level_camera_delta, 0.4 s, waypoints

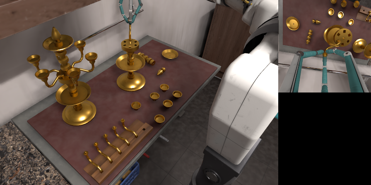R -41 474 975, -4 100 -7, -84 -7 -54, 9, tips 0 -10 198, 10 6 199, -10 6 198. Base. Camera 791, 0 70 71, 100 -1 0

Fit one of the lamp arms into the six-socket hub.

R500506498500500500510t500517494i471485485m528488487
